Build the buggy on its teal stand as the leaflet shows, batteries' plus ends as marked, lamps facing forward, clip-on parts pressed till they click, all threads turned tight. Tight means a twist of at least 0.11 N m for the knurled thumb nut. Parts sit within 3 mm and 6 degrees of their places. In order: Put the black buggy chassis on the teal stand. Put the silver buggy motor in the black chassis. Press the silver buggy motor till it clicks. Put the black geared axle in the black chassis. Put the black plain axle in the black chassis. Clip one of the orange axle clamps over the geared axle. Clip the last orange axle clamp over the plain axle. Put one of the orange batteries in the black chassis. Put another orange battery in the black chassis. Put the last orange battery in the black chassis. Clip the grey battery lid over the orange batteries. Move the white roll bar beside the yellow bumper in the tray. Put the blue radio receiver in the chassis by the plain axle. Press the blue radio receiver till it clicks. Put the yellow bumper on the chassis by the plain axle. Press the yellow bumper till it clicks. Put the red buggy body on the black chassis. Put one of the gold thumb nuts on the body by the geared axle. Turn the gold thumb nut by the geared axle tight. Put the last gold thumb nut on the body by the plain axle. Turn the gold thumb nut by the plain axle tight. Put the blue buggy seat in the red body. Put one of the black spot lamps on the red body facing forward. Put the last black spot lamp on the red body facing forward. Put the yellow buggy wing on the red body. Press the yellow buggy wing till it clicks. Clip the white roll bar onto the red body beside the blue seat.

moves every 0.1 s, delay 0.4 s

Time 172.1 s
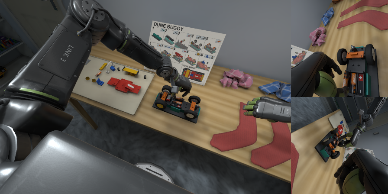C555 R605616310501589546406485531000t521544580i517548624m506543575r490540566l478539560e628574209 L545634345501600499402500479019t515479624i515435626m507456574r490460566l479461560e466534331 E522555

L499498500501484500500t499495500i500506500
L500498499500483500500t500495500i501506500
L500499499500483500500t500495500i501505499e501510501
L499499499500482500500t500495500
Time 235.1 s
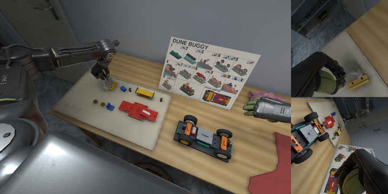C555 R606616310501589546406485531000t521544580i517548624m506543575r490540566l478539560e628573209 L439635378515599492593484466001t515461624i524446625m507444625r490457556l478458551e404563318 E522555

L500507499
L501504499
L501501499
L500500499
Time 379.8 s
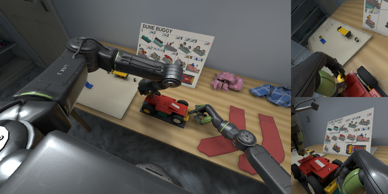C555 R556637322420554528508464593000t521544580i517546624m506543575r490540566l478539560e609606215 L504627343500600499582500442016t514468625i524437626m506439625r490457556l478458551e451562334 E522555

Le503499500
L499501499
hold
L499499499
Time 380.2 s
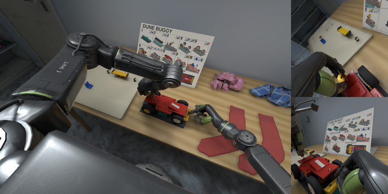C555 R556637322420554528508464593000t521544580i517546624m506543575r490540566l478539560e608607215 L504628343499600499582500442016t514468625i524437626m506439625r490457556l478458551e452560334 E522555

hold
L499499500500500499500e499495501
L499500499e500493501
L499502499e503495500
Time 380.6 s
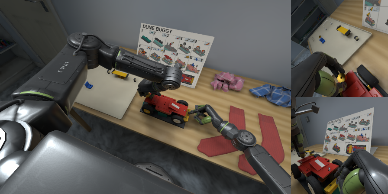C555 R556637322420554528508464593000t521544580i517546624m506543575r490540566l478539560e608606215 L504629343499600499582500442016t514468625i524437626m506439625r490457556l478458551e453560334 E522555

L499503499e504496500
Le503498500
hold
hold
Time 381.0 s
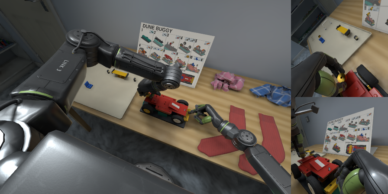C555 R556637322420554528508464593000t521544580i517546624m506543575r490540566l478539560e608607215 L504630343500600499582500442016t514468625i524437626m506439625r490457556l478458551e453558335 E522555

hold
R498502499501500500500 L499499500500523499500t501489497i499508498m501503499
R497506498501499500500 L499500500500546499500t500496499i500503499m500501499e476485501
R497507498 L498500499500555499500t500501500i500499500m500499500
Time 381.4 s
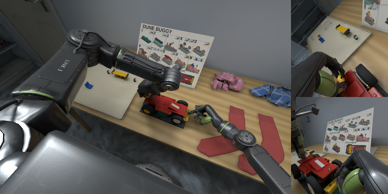C555 R556637322420554528508464593000t521544580i517546624m506543575r490540566l478539560e608607214 L504631343500600499582500442016t514469625i524437626m506439625r490457556l478458551e453558334 E522555

R498506499 L498501499500555499500t500502500i500498500m499499500e462483497
R499506500 L499501499500555500500t500501500m500499500
R500506499 L499500499500555500500e455485491
Ri500502501e497502500 L499499499500555499500e450494486
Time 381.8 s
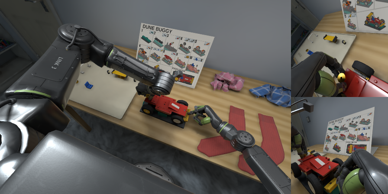C555 R555639322420553527507463593000t521544580i517546624m506543575r490540566l478539560e607608214 L504631343500600499541499409017t514469625i524436626m506438624r490457556l478458551e445552335 E522555

L499500499500555499500
Ri500503501 L499501499500555499500
Ri499503501 L501499499499551499500e492471494
L501499499499533499500i499502500
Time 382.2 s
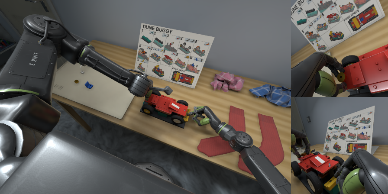C555 R555641322420553528508463593000t521544580i517546624m506543575r490540566l478539560e605610215 L504632343500600499462499408020t514471625i524434626m506437625r490457556l478458551e426548331 E522555

L501498500500513499500i499503499
hold
L500499499
Ri499503501 Lt500504500i500497500m500497500
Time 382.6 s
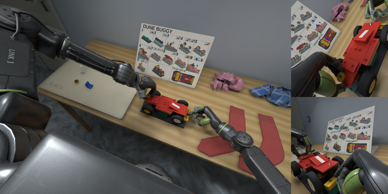C555 R555641322420553528508463593000t521544580i518547624m506543575r490540566l478539560e606610215 L503632344499600499412499453020t514471625i524434626m506437625r490457556l478458551e420539328 E522555

L501498499500501500500m500496500
L503497499501500501500i500497500m500496500e500502500
L503498499501484501500
L500499499500464501500i500498500m500501500
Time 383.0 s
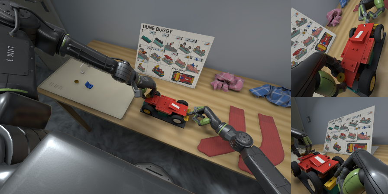C555 R555640322420553528508463593000t521544580i517547624m506543575r490540566l478539560e605610215 L503632344500600499411500455021t514471625i523434626m506436625r490457556l478458551e420538328 E522555

L499498501500451500500i501497501
L499499502501446500500i501500500m500501500r500502502l500501501e526521512
L500499501501444500500t501500500i500501500r500503504l501502505
L500499500501443500500t501499500i500502500m500499501r500502506l500501504
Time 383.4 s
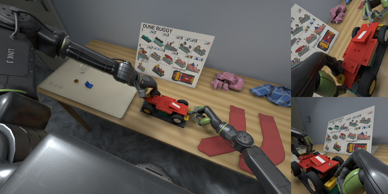C555 R556640322420553528508463593000t521544580i517548625m506543575r490540566l478539560e606609215 L504630343499600499424499435027t514475625i523432625m506433625r490457556l478458551e418545328 E522555

L499500499500443501500l501501506e547514511
L499499499500444501500t500497500i500502500m501500501r500500506e549508508
L499498499500444501500t500495499i500502499m501501499l501501504
L499499499500444501500t501491498i499504499m500504499r500500502l500501501e536515501
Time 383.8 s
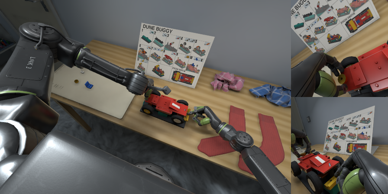C555 R555640322420553528508463593000t521544580i517548625m506543575r490540566l478539560e606609215 L504631344500600499505499400027t515474625i524432626m506433625r490460561l478460555e431554333 E522555

L499500499500472501500t501486496i499506498m500506497r500500497l500500498e522498501
L500499501501516500500t502485496i499506499m500506498r500500497l501500497
L499499502500545500500i500505499r500500497
Ri499501500 L499499501500555500500i500506499r500500497l501499498
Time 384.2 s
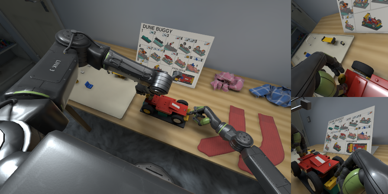C555 R555640322419552528508463593000t521544580i517548625m506543575r490540566l478539560e605609215 L503631343501600499574499433020t514471624i523435625m506435625r490460565l479461559e449559335 E522555

L500499501500557500500l500500498
L501499501500557500500t502487496i499507498m499503499r500500497l500500498e455483492
Ri499503501 L501499500500556499500r500499497l500500498
L502500500500556499500i499506498r500500498e460483487
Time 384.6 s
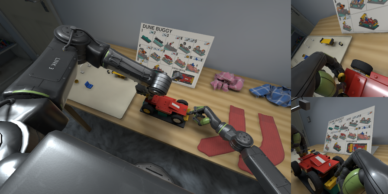C555 R555640322420553528508463593000t521544580i517549625m506543575r490540566l478539560e606609215 L504631344500600499531499405016t514469624i524436625m507438623r490460562l479460556e442554335 E522555

L502500499500555499500t502494499i500503500m500501500r500500499
Ri499500500 L502500498500554500500t501500500i500499500m501500500r500501502l500500501e485474492
Ri499501500 L502500498500530499500t501503500i500497500m501497500r500500502
Ri499501500 L502499499500488499500
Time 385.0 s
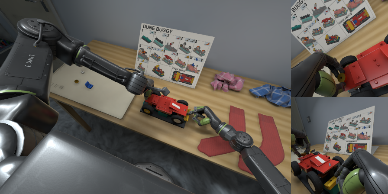C555 R556640322420553528508463593000t521544580i517548625m506543575r490540566l478539560e606610215 L504631344499600499451499413016t513468624i524437625m506439623r490460558l479460553e424547330 E522555

L500498499500458500500e507525505
L499497500500446500500e522522510
Ri499503501 L500498500501443499500e537517514
L500499499501443500500
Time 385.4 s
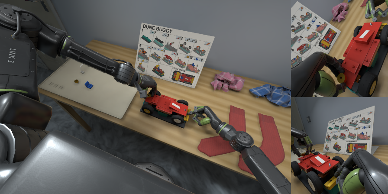C555 R555640322420553528508463593000t521544580i517547624m506543575r490540566l478539560e606609215 L504631344498600500423499436021t513472624i524434625m507436624r490460560l478460554e420543328 E522555

Ri499503501 L500499499501443501500t500501500r500500502l500500502e548515511
L499499499500443501500t501501500m500499501
L499498499500443500500t502499500m500498501r500500505l500501505e541519503
L499499499500443501500t502493499i500502500m500500501r500499503l501501503e536517501
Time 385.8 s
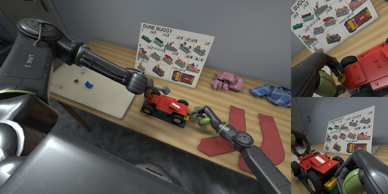C555 R555640322420553528508463593000t521544580i517548625m506543575r490540566l478539560e606609215 L504631344500600499502499400022t513472624i524434625m507436624r490460560l479460554e432552333 E522555

L500499499500468501500t502488498i499504499m499503499r499499499l501500499e523500501
L500500499501512500500t502486497i499506499m499505499r500500497e501485501
L500499501501543500500r500500497
L499499501500554500500t502488497i500505499m500503499r500500497l500500498
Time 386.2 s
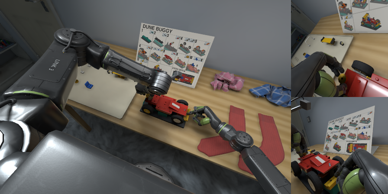C555 R555640322420553528508463593000t521544580i517548625m506543575r490540566l478539560e606609215 L503631344501600499569499427023t514472624i524434625m507434624r491460564l479461559e449559335 E522555

Ri499501500 L499500501500557500500t502488497i500506499m500503499l500499498
L500500501500557500500r500500497l500499498
L501500501500557500500m500503499r500499497l500499498e455485489
Ri499502501 L501500500500557499500t502488496i499506498l500499498
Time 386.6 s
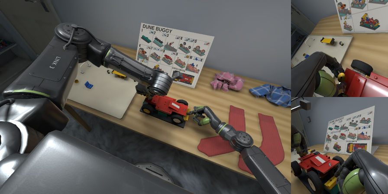C555 R555640322420553528508463593000t521544580i517549625m506543575r490540566l478539560e606609215 L504631344500600499523499403016t514468624i523436625m506438624r490460561l479460555e443553335 E522555

Ri499503501 L502500499500556499500t501494498i499503499m500501499r500500499l500500499e465484487
L502501498500555499500t501500500i500499500m500499500r500501502l500500501e482477491
Ri499501500 L502500498500534499500t500502500i500498500m500498500
L501498499500492499500t501502500i500497500m500497500
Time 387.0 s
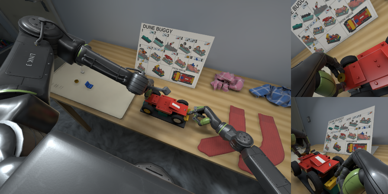C555 R556640322420553528508463593000t521544580i517548625m506543575r490540566l478539560e606609215 L504631344498600499444498417016t514468624i524436625m506438624r490459558l478459552e425547331 E522555

Ri499502500 L500498499500460500500i500498500m500498500e507522505
Ri499504501 L499498500501446500500t501500500i500499500
R500504499i499505501 L500498501501443500500e535518512
Ri499505502 L500499500500443500500m500501500
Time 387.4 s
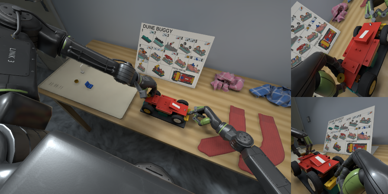C555 R555640322420553528508463593000t521544580i517548624m506543575r490540566l478539560e606609215 L504631344498600499427498431021t513471624i524434625m506436624r490460560l478459554e420542328 E522555

Ri500499500 L500498499501443500500t500501500m500500501r500500502l500500501e546514511
R500504499i500497499 L499498499501443501500
Ri500496498 L499499500501443501500t501499500m501498501r500500506l501502506
Ri500499499 L499499499500443501500t502494499i500502500m501500500r500500504l501502504e536519501
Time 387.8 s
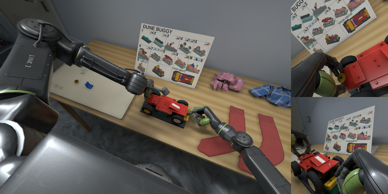C555 R555640322420553528508463593000t521544580i517549625m506543575r490540566l478539560e606609215 L504631344500600498500498400022t514472624i524433625m506435624r490460560l478459554e432551333 E522555

L499499498500464501500t502489498i500504499m500503499r500499500l501501501
Ri500499500 L500499499501507501500t502486496i499506498m500505498r500500497l501500497
L500499501501541500500t502487497i499504499
Ri501492497 L499498502500554499500t502488497i499505499m500503499r500500497l500500498e465479499
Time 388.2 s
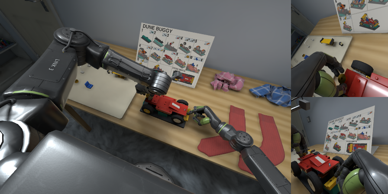C555 R555640322420553528508463593000t521544580i517547624m506543575r490540566l478539560e606609215 L503631343500600498572499431022t514472624i524434625m507434625r490460565l479461558e448558335 E522555

Ri501494498 L499498502500556499500r500500497l500500498
Ri501493497 L500499501501556500500l500500498e457483493
Ri501492497 L501499501501556500500r499500497l500499498
Ri502491496 L502499500500557500500l500499498e458484487
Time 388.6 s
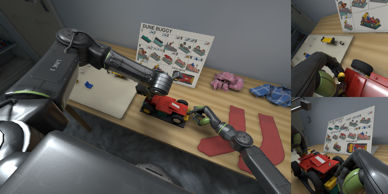C555 R555639322420552528508463592000t521544580i517547624m506543575r490540566l478539560e606609215 L504630343500600498524499403016t514468624i523436625m506438623r491460561l479461555e442554335 E522555

L502499499500557499500r500499498
Ri502490495 L502500498500557499500l500499498e482473491
Ri501489495 L502499498500546499500
Ri501489495 L502498498500524499500r499499499l500499499
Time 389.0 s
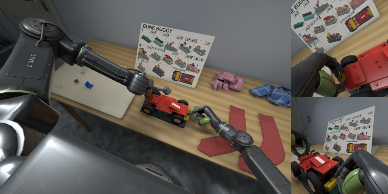C555 R556640322420553528508463593000t521544580i518545623m506543575r490540566l478539560e606609215 L504631344498600499455498411016t514468624i523436625m506438623r490460558l479460553e425548331 E522555

Ri502488495
Ri502490495
Ri502491495 Lr500498499l500499500
L502499498500500499500t501494499i500503500m500501500r500499500
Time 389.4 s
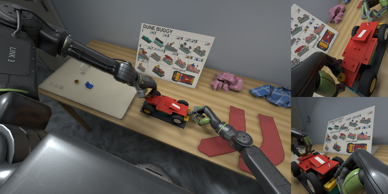C555 R555640322420553528508463593000t521544580i518543623m506543575r490540566l478539560e606610215 L504632344498600500411499454016t514468624i523436625m506438623r490459557l478459551e421538328 E522555

Ri501493496 L502498499500502499500t500499500i500501500m500501500r500501500l500501500e500502500
Ri501494497 L503498498500493500500t500502500i500498500m500498500r500501500l500501500e496511500
L502498498500472501500r500501500
L500499499500455501500
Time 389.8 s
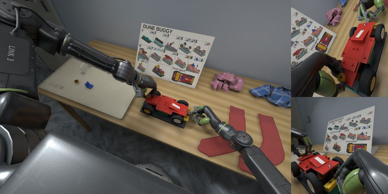C555 R555640322420553528508463592000t521544580i518543622m506543575r490540566l478539560e606610215 L504631344499600500411499455017t513469624i523436625m506438624r490457556l478458551e421538328 E522555

Ri501492496 L499498500501446500500i500501500
L500498500501443500500i500501500e533520513
L501498500501443500500
Ri499491495 L500498499501443500500e546515512
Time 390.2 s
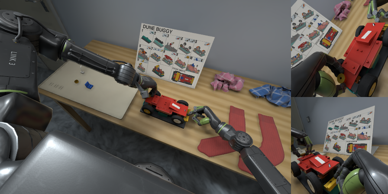C555 R555640322420553528508463593000t521544580i518544623m506543575r490540566l478539560e605610215 L504632344498600499431498427021t513471624i523434625m506436624r490459556l478459551e419547328 E522555

Ri499490495 L499498499501442501500e549512509
Ri500489495 L499498499501442501500t503500500i501499500m500497501r500501510l501502509
Ri501490495 L499498499501443501500t503495499i500501500m500499501r500501509l501502508e538515502
Ri502492496 L499499499501457501500t503489498i500504499m500502500r500500505l501501504e529505501
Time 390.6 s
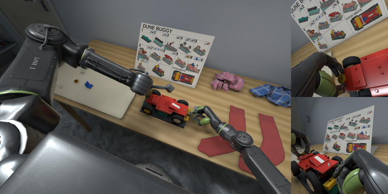C555 R555640322420553528508463593000t521544580i521543623m506543575r490540566l478539560e606609215 L504630344500600498506498400022t512472624i523435625m506436624r490459556l478459551e434554333 E522555

Ri502492496 L500498500501497501500t503485497i499506499m500505499r500500497l501499498e509489501
Ri501494497 L500498501501535500500r500500497e483481501
L499499501501552500500t503487497i499505499m500504499r500500497l501499498
L499499501501555500500i499506498r500500497l500499498
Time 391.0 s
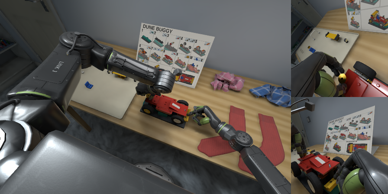C555 R555640322420552528508463592000t521544580i518542622m506543575r490540566l478539560e605610215 L504631343500600499573499432019t513470624i523437625m506436624r490460564l478461558e450559335 E522555

Ri501494497 L500499502500556500500l500500498
L501499501500556499500t501487496i500507498r500499497l500500498
L501499500501556499500t501487496l500499498e456485487
L501500499501556499500t501492498i500504499m500501500r500500499l500499499
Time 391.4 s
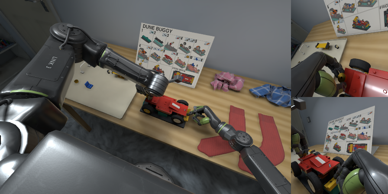C555 R555640322420552528508463592000t521544580i518543623m506543575r490540566l478539560e606610215 L504631344499600499518499402016t514469624i523436625m506438624r490460561l479460555e440552335 E522555

L502500498500556500500t501498500i499501500r500501501l500500501e478477490
L502499498500543499500t501502500i499498500m500499500
L501499498500503499500t501503500i499497500m500498500
L500498499500465500500e505520504
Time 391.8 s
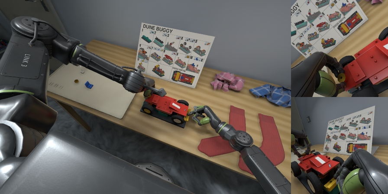C555 R555640322420553528508463593000t521544580i518542622m506543575r490540566l478539560e606609215 L504631344498600500432499426016t513469624i524437625m506438624r490459558l478459552e422546329 E522555

L500498499500447500500i500499500
L501497500501443499500i500502500e533520513
L500499499501443500500i500502500e544517513
L500498499501443501500t500501500i500501500m500499500r500500502l500500502
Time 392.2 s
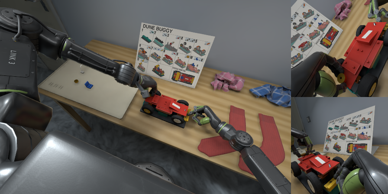C555 R555641322420553528508463593000t521544580i518542622m506543575r490540566l478539560e606610215 L504632344498600499439498421022t514472624i523434625m506436624r490460559l478460554e420546329 E522555

L500498499501443501500i500499500e547517508
L499499499501443501500t501499500i501499500m500498501r500500507l501501506
L499498499501443501500t502493499i500502500m500501500r500499504l501501504e538519501
L500498498500457500500t502487497i500505499m500504499r500499500l501500500e528503501
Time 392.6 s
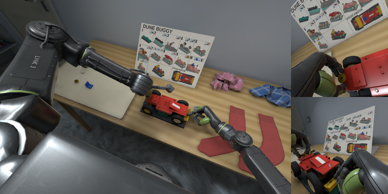C555 R555640322420553528508463593000t521544580i518543622m506543575r490540566l478539560e605610215 L504631344500600498507499400022t514473624i523435625m506436624r490460559l478460554e436553334 E522555

L501499499500498500500t502485496i499506498m500506498r500500497
L500498501501535500500i500504499r500500497e484481501
L499498501501552500500t503488497i500505499m500503499r500500497l500500498
L500498502501556500500l500500498
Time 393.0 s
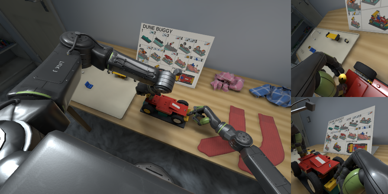C555 R555640322420552528508463593000t521544580i518542622m506543575r490540566l478539560e605610215 L504631343501600498573498432020t513471624i523436625m506436624r490460564l479460558e450559335 E522555

L501498501500557500500i499506499r500500497l500500498
L502499500500556499500t502488497r500499497l500499498
L502499500501556499500i499507498m500503500l500499498e455487487
L502499499501556499500t502492498i500505499m500502500r500500499l500500499
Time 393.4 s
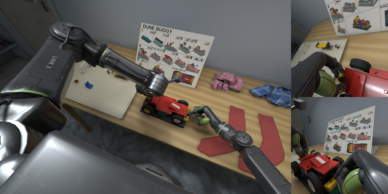C555 R555640322420553528508463593000t521544580i518543622m506543575r490540566l478539560e605610215 L504631344499600499519499402016t514469624i524437625m506439623r490460560l479460555e440552334 E522555

Ri501494497 L502500498500555500500t501498500i500501500m500501500r500501501l500501501e478478490
L503499497499544499500t500502500i500498500m500498500
L502499497499505499500t500503500i500497500m500497500
L501498498500467500500e502521503
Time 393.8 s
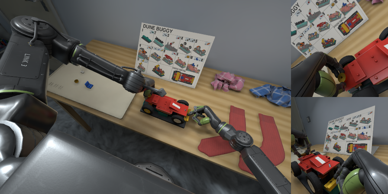C555 R555639322420553528508463593000t521544580i518542622m506543575r490540566l478539560e606609215 L504631344498600500440499420016t514469624i524437625m507439624r490459558l478459553e422546329 E522555

L499497499501449500500i500499500e516524508
L500497499501444500500m500500499e533517513
L501498500501443500500
L501499500501443500500r500500501e546515512
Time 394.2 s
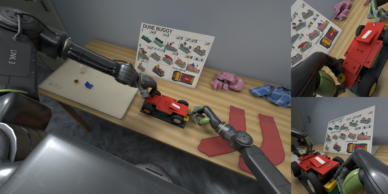C555 R555639322420553528508463593000t521544580i518542622m506543575r490540566l478539560e606609215 L504631344498600499438498422022t513472624i524434625m507436624r491460559l478460554e420544328 E522555

L500499499501443500500t501501500m500499501r500500502l500500502
L500498498501443501500m500498502r499500507l501501506e543518505
L500498498500443501500t502495500i500502500r499500506l501501505
Ri501493497 L500499498500453501500t502490498i499504499m500502500r500499502l501500501
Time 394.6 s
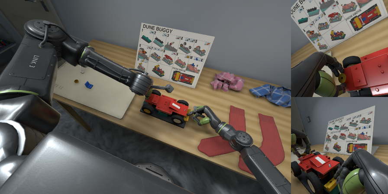C555 R555640322420552528508463593000t521544580i518542622m506543575r490540566l478539560e606610215 L504631344500600499505499400022t513472624i524434625m507436623r491460559l478460554e435552333 E522555

L500499499500493501500t502485496i499506498m499505498r500500497l501500497e506502500
L500499501501533500500r500500497l501500497
L500499501501552500500t503488497i500506499m500504499r500500497l501500497e469481500
L499499501500556500500r500500497
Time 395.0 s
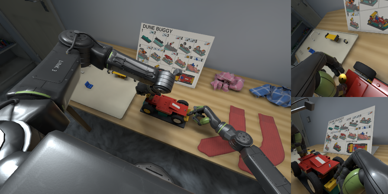C555 R555640322420553528508463593000t521544580i519542622m506543575r490540566l478539560e605610215 L503631343500600498575499433020t513471624i523436625m507435625r490460565l479461558e450560334 E522555

L500499501500557500500l500500498e457481494
Ri499493496 L501499501500557499500i499506498r500500497l500500498
Ri499494497 L502499500500556499500t502488497l500500498e456483488
Ri499494497e499500499 L502500499500556499500r500499498l500499498
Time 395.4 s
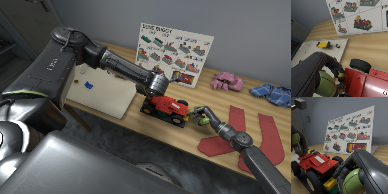C555 R555640322420553528508463593000t521544580i521543623m506543575r490540566l478539560e605610215 L504631344499600499521499402016t514469623i524437625m506439624r490460561l479461555e439554334 E522555

Ri498496498 L502500498500556499500r500499498e478477490
Ri499495497 L502500497500551499500
Ri499497498 L502499498500531499500
Lt503490497m500503498r499499499l500499499
